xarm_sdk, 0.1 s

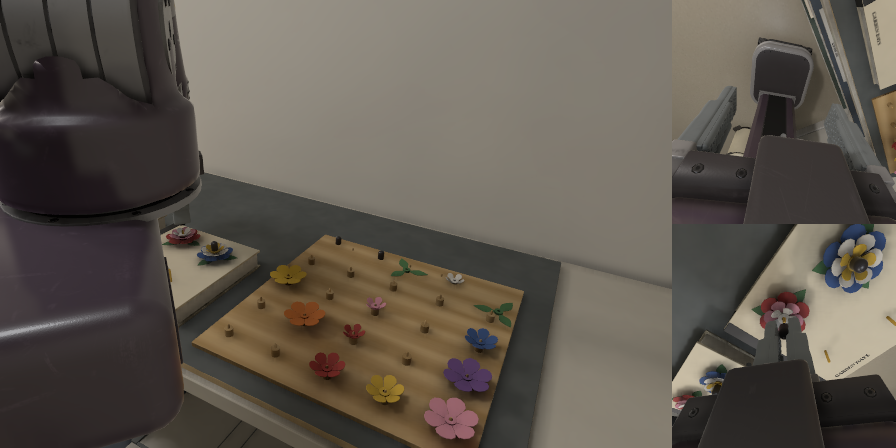R 516 -262 103, 0 0 -100, -100 2 0, 11. L 349 29 276, 0 0 -100, 0 -100 0, 94. Base. Camera -285 -218 469, 82 -36 -44, -39 -92 4
right.set_servo_cartesian([516.2, -262.2, 102.8, 179.8, 0.1, -91.1])
right.set_gripper_position(97)
left.set_servo_cartesian([349.1, 29.0, 276.1, -179.9, 0.0, 0.0])
left.set_gripper_position(850)
base.move(0.0, 0.0, 0.0)

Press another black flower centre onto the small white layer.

right.set_servo_cartesian([516.7, -262.0, 99.7, 179.7, 0.1, -91.1])
right.set_gripper_position(0)
left.set_servo_cartesian([349.3, 29.1, 276.1, -180.0, 0.0, 0.0])
base.move(0.1, 0.0, 0.0)
